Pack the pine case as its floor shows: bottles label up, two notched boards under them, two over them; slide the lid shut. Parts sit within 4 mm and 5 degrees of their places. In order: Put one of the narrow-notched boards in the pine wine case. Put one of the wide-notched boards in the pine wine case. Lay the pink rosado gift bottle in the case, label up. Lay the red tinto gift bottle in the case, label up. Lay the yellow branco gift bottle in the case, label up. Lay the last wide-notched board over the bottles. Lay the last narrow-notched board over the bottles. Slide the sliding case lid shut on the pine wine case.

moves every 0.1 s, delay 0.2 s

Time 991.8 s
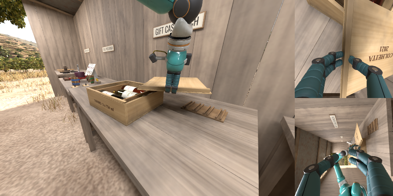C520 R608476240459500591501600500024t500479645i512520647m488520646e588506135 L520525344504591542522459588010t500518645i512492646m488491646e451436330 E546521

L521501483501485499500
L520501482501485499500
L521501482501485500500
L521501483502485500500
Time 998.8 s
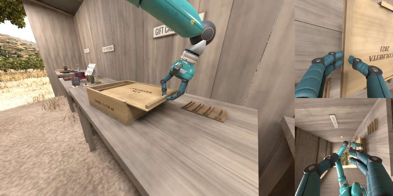C520 R609476240460500591501600500024t500479645i512520647m488520646e588506135 L516534353465592516427462557010t500518645i512491646m488491646e471448329 E546521

L476499520e481498504
L481500515e487499503
L487499511e491498501
L490498508
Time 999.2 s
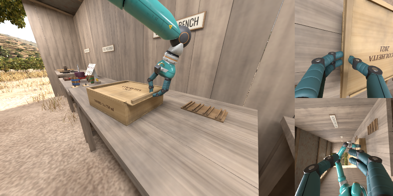C520 R608476240460500591501600500024t500479645i512520647m488520646e588506135 L503535363465592516427462557010t500518645i512491646m488490646e460447332 E546521

L492499506
L493500505
L496499503
L497499503
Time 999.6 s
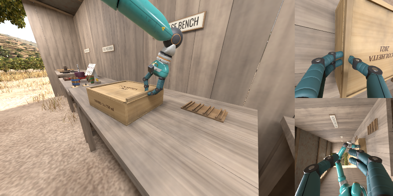C520 R608476240460500591501600500024t500479645i512520647m488520646e588506135 L498534367464592516427462557010t500518645i512491646m488490646e456447333 E546521

hold
hold
L498500502501500500500t500476488i500517493m500517493
L498499502t500492497i500506498m500506498
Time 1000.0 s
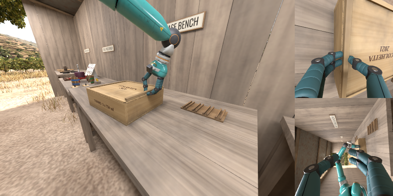C520 R609476240460500591501600500024t500479645i512520647m488520646e587506135 L497534368465592516427462557010t500517645i512490646m488490646e455447334 E546521

Lt500501500i500499500m500499500
L499499502t500502500i500498500m500498500
L499499501t500503500i500498500m500498500
L500498500t500504500i500498499m500498499
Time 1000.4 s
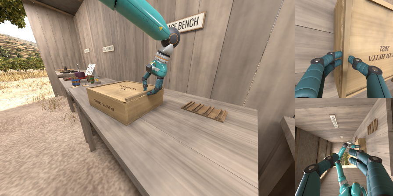C520 R609476240460500591501600500024t500479645i512520647m488520646e587506135 L497534368465592516427463557014t500519645i512488647m488487647e455447334 E546521

L501496499t500506500i500490499m500490499
L503493499t500503500i500489499m500489499
L505487497i500492500m500493500
L506480497i500498500m500498500
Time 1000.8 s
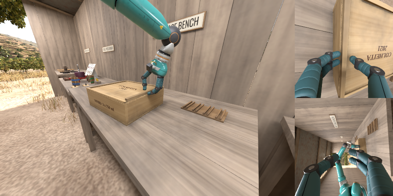C520 R609476240460500591501600500024t500479645i512520647m488520646e588506135 L497533368465592517427462557026t500524645i512481646m488481646e455446333 E546521

L507470497m500501500
L507463497
L506459497
L505460497
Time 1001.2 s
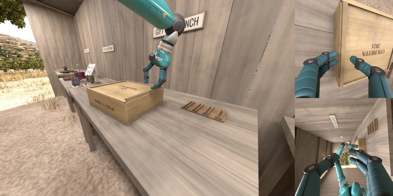C520 R609476240459500591501600500024t500479645i512520647m488520646e588506135 L500522367465592517427462557030t500524645i512477646m488476646e455443332 E546521

L504468498
L503480499
L501491499
hold
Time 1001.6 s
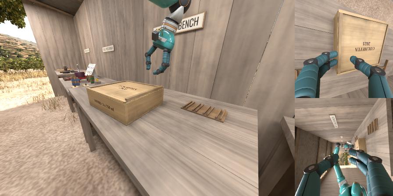C520 R608476240459500591501600500024t500479645i512520647m488520646e588506135 L502507365465592517427462557030t500524645i512477646m488477646e454436330 E546521

hold
hold
hold
hold
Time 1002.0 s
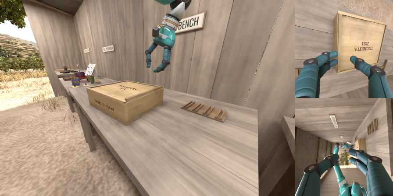C520 R609476240460500591501600500024t500479645i512520647m488520646e588506135 L502506365465592517427462557030t500524645i512477646m488477646e454435329 E546521

hold
hold
hold
hold
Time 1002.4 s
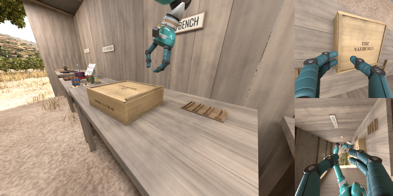C520 R609476240460500591501600500024t500479645i512520647m488520646e588506135 L502506365465592517427462557030t500524645i512477646m488477646e454435329 E546521

hold
hold
hold
hold
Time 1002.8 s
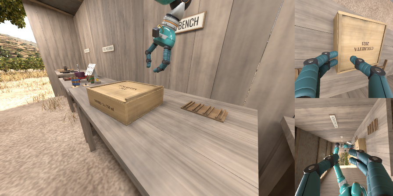C520 R609476240460500591501600500024t500479645i512520647m488520646e588506135 L502506365465592517427462557030t500524645i512477646m488477646e454435329 E546521

done
